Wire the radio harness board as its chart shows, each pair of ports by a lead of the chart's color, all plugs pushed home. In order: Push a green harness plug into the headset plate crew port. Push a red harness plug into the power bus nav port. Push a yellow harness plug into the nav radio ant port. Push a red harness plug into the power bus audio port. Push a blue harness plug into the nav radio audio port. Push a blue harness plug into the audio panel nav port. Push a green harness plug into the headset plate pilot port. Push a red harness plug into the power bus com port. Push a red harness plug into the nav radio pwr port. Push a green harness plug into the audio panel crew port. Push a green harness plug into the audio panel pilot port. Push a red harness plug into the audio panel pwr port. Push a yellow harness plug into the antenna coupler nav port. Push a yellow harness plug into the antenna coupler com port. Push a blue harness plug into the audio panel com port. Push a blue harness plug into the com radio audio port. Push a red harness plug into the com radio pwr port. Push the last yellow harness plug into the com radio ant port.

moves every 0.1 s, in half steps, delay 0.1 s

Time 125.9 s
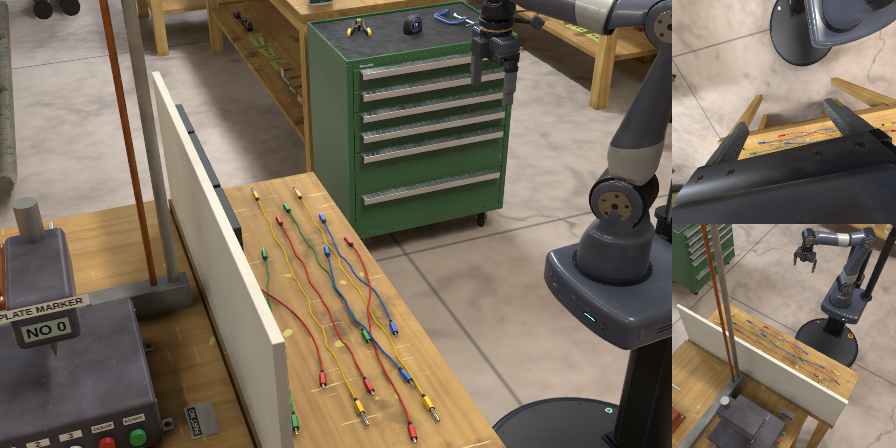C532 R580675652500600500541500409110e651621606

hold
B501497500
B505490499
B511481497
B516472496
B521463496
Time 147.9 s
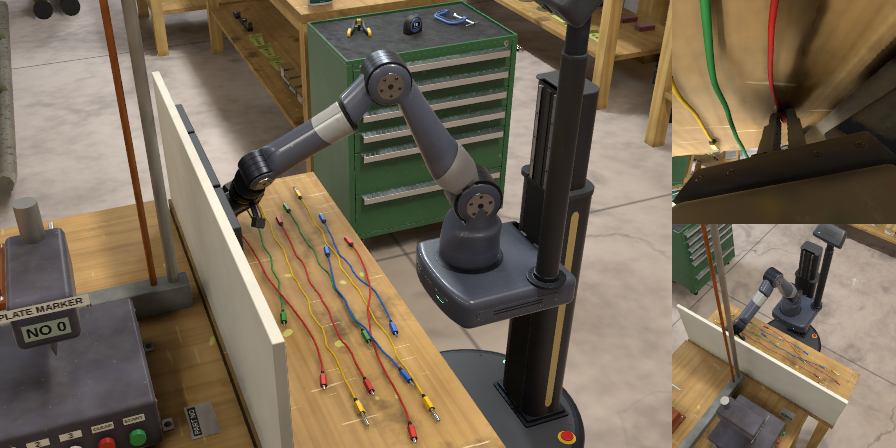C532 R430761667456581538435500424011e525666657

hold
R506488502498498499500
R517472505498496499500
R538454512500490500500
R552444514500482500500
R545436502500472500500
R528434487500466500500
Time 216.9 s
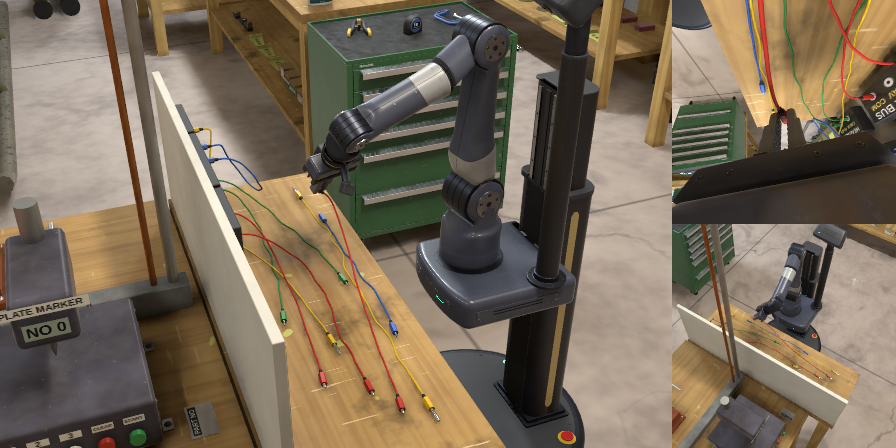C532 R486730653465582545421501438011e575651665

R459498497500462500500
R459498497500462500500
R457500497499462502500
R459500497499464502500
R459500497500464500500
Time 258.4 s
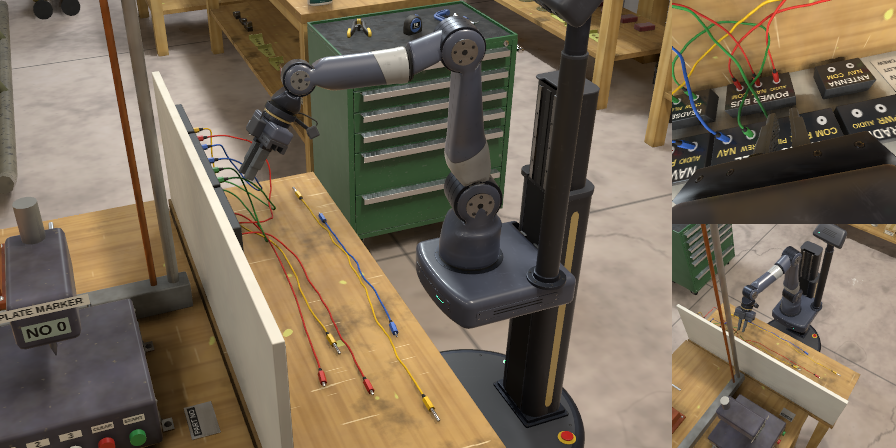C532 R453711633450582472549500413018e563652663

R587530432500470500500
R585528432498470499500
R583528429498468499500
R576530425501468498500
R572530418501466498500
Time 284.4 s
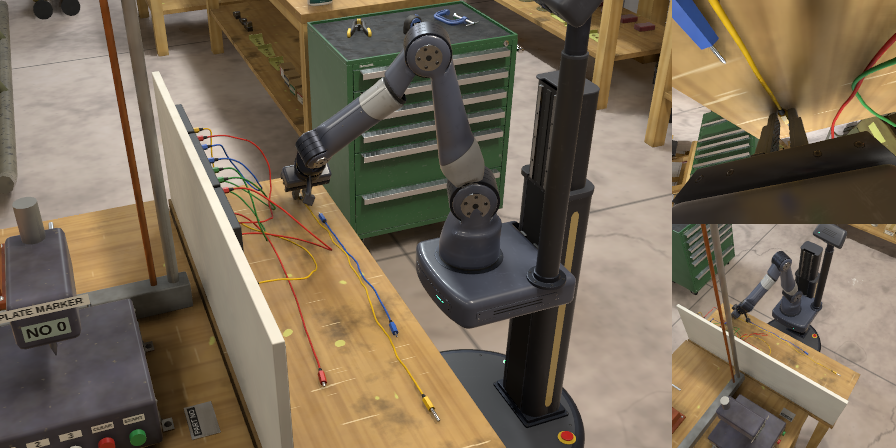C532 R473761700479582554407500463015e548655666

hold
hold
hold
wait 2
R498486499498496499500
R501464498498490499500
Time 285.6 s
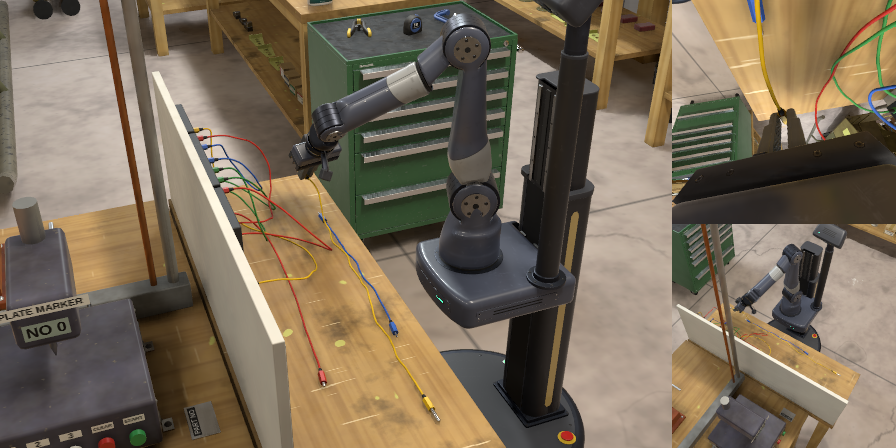C532 R478742693468582548417500445011e567651666

R536452412500468500500
R534456406501468498500
R532460405499470498500
R532460405498470499500
R532460403498470499500
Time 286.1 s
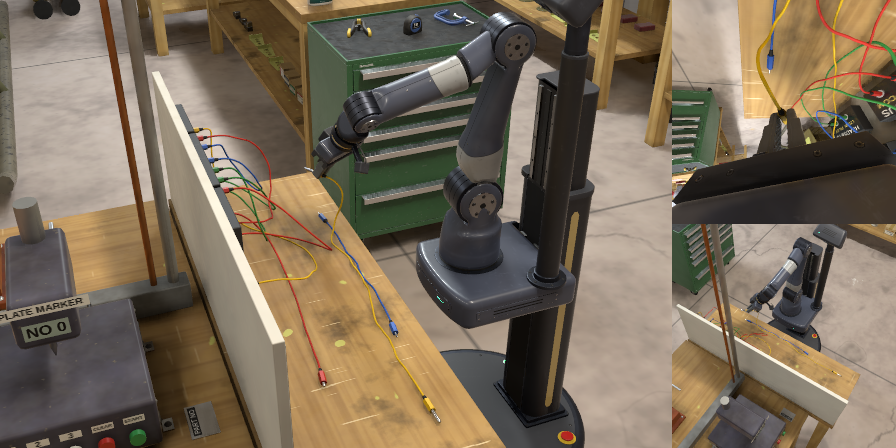C532 R488729669455582536437500422011e589652669

R532460403498468499500
R528462404498468499500
R520474402499466498500
R509490399501464498500
R491512404500464500500
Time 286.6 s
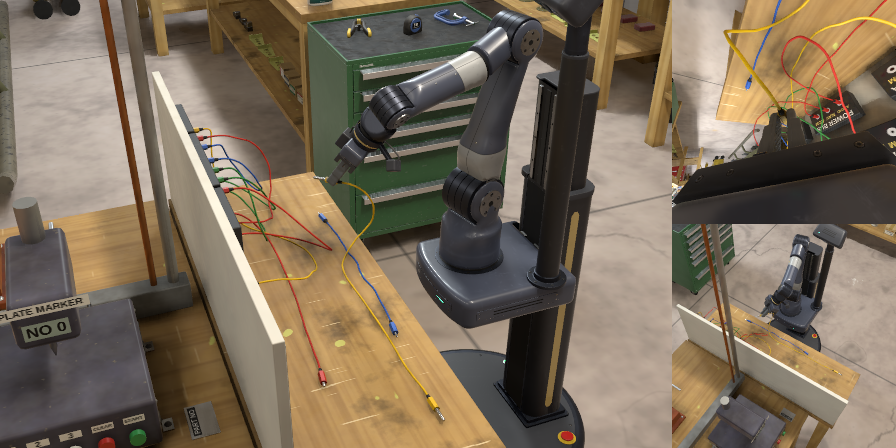C532 R496720642446582521465500406011e594653678

R475532410498462499500
R460550419498462499500
R449560422498464499500
R437562427498464499500
R427558433498464501500
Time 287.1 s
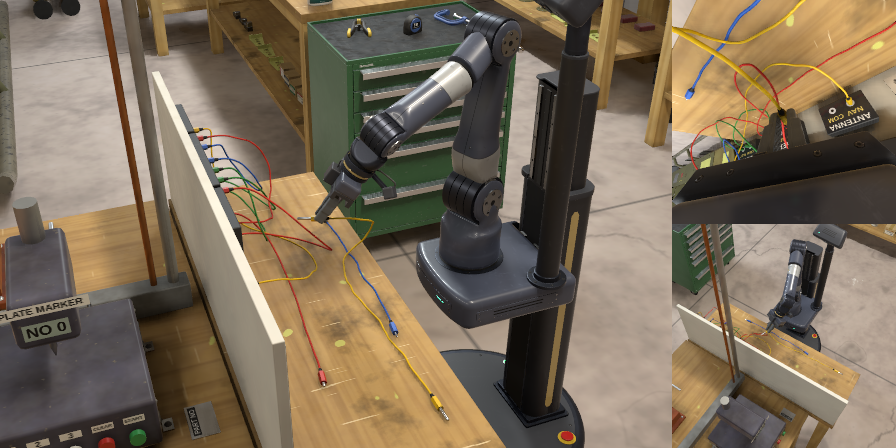C532 R487731618443582501498500400011e582651670

R422552437498466501500
R418546443499468502500
R420538451499472502500
R426530461498476499500
R443520472498482499500
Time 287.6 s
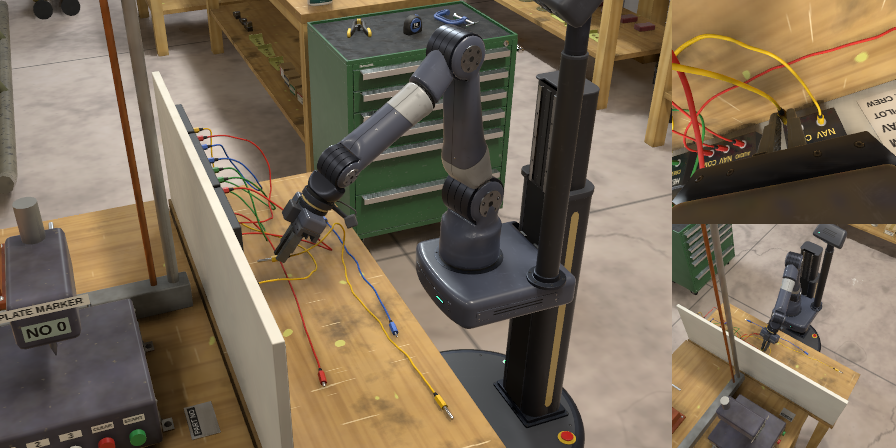C532 R468742604445582485526500403011e561653655

R463512484499490502500
R483506493499496502500
hold
R499500502
hold
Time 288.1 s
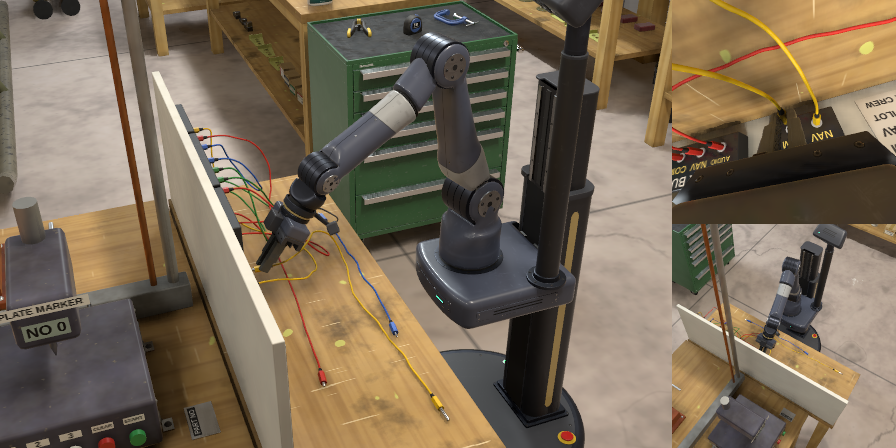C532 R459746599446582480534500406011e553655651

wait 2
R492500500
R483502495
R481502495
R481498495500500500500
R481498495
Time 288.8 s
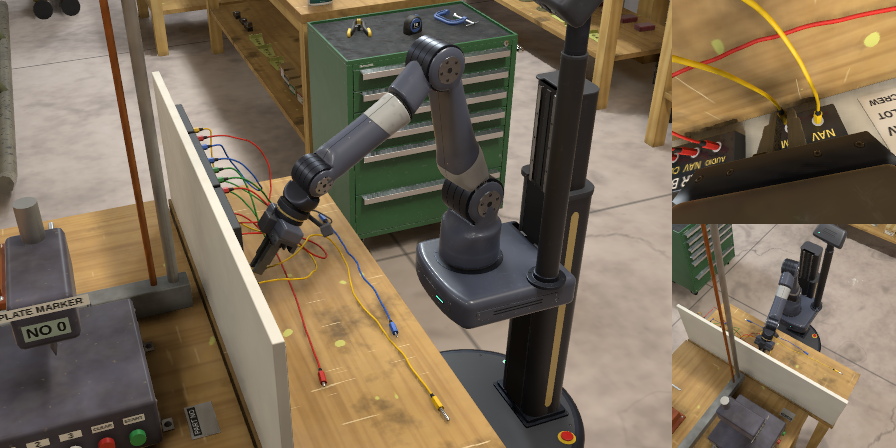C532 R456746598446582480535500406011e550656649

R473502493
R475502493
R473502493
R475502493
R475502491
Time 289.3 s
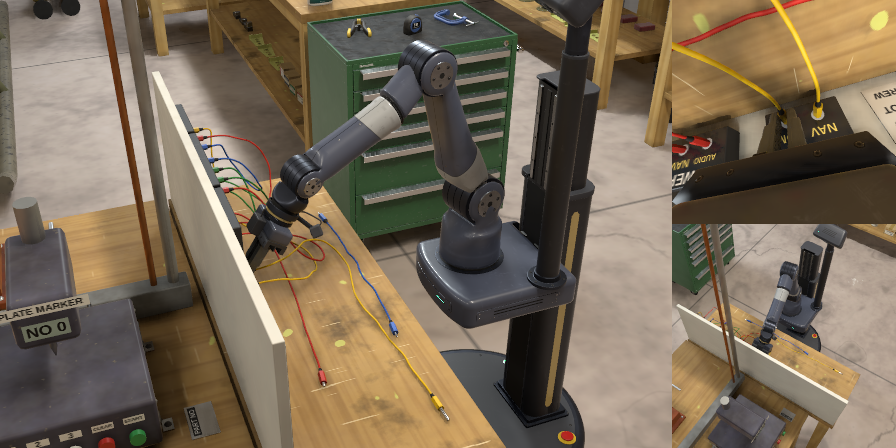C532 R450746596447582480535500406011e546658647

R483502495
R486500496
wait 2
R496500499
R501500502
R503500503
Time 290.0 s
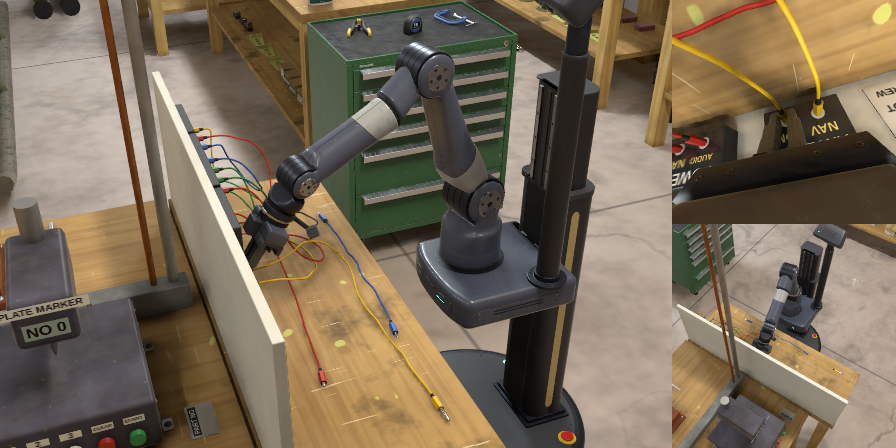C532 R449746596447582480535500406011e545658646

hold
hold
R501500502500500500514
R501500502500500500507
hold
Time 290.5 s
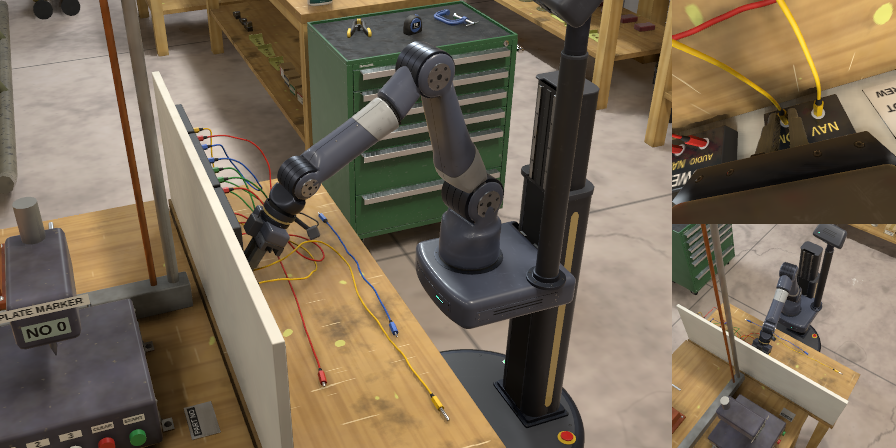C532 R449746596446582480535500406019e545658647

hold
R511494505500502500500
R526486511500506500500
R545478518500510500500
R565472526500514500500
R584472533500518500500
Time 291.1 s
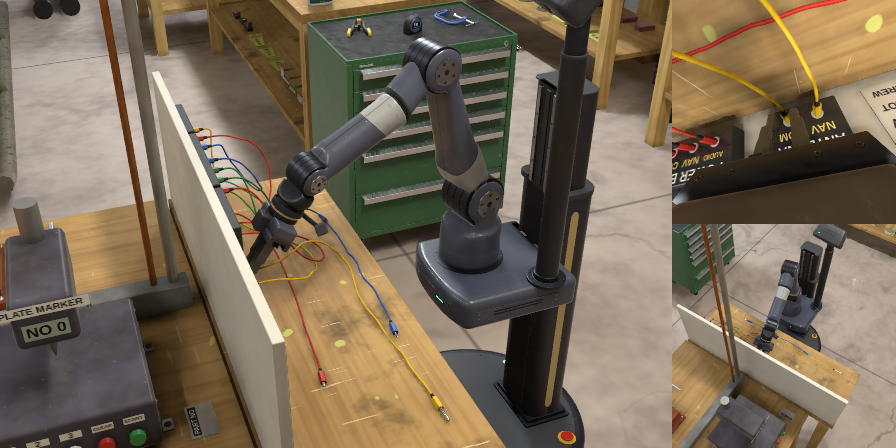C532 R455744598445582482531500405018e550656649

R593476538500520500500
R597480541501524498500
R598482545501526498500
R591482556500528500500
R580480573500532500500
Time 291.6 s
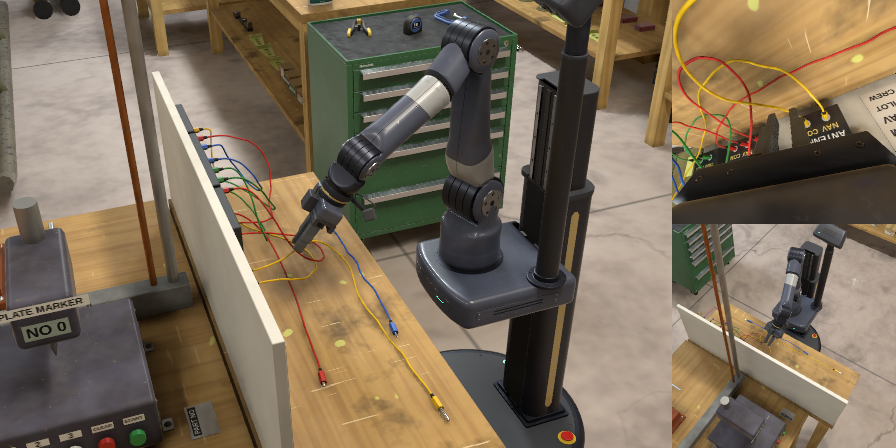C532 R477738607443582492513500401018e571651661

R558478590501536498500
R535478601501538498500
R517480604501538498506
R509484606502538499500
R503492602502538499500
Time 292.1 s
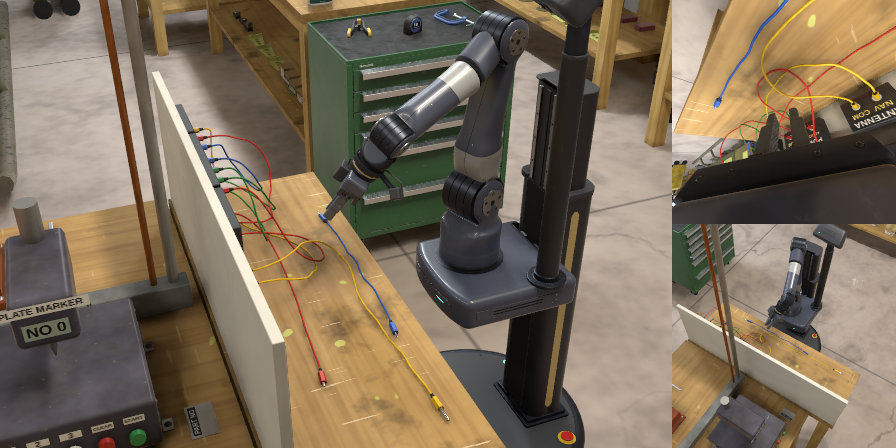C532 R494732632444582512478499402019e588652675

R499498597500538500500
R491508589500538500500
R485518579502538499500
R480530573502540499500
R476540566502538501500
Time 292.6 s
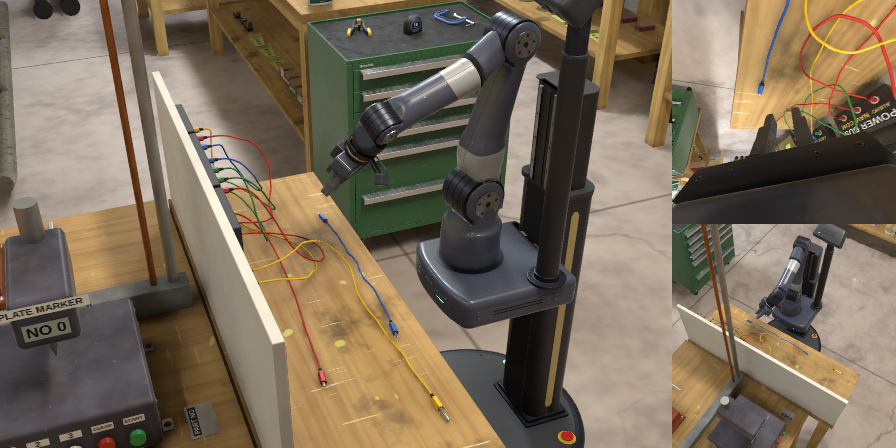C532 R493733657452582531446500416024e592652673

R477550556500534500500
R481562547500532500500
R486562536502526501500
R492546521502514501500
R497526512500508500500
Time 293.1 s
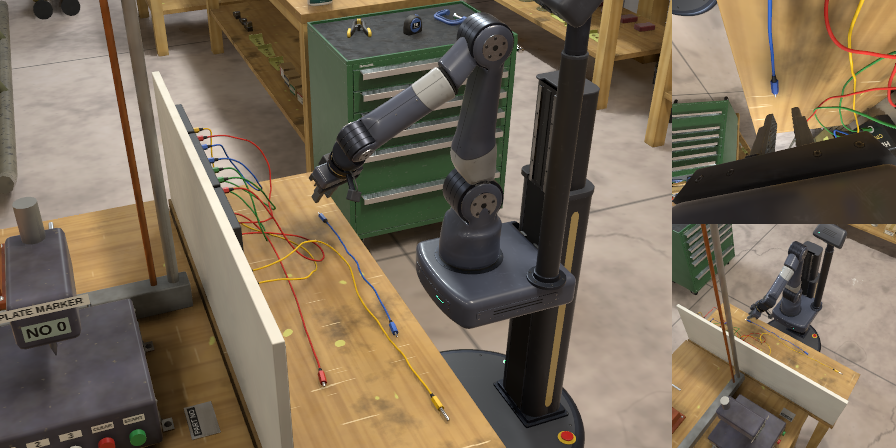C532 R487747671464582544423500436024e576651665

R499510504
hold
hold
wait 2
R502514501500502500497
R506528500500504500500
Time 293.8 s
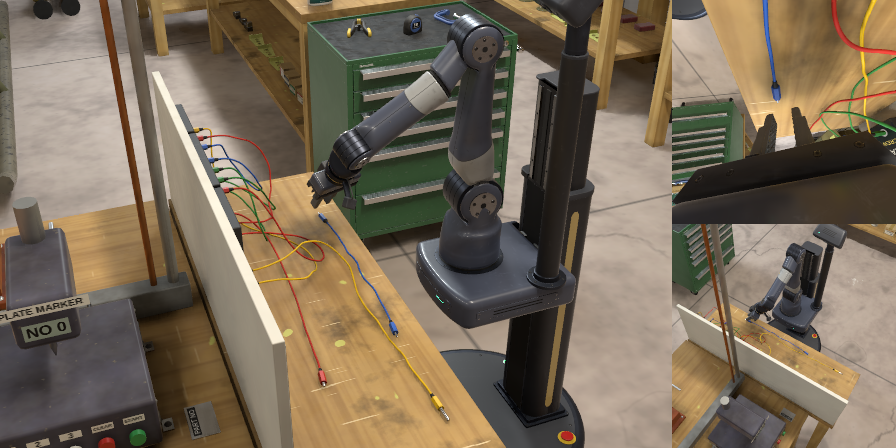C532 R487750673465582546421500439024e572651664

R506540500
R504542499500502500500
R502534501
R502522501
R499510502
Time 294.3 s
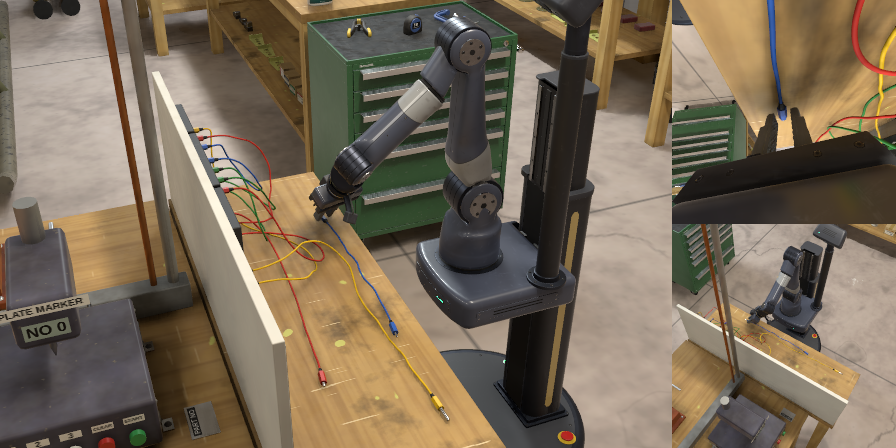C532 R488760672466582547419500441021e565651662

R500504500
R500504500500500500496
hold
R500504500498500499479
hold
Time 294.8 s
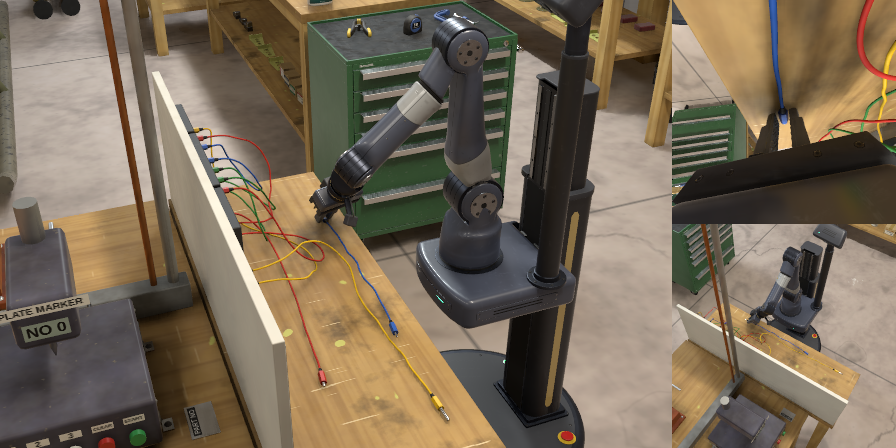C532 R488761672466581547419500441017e564651662

hold
hold
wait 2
R498486499498496499500
R495464497498492499500
R487438488500484500500
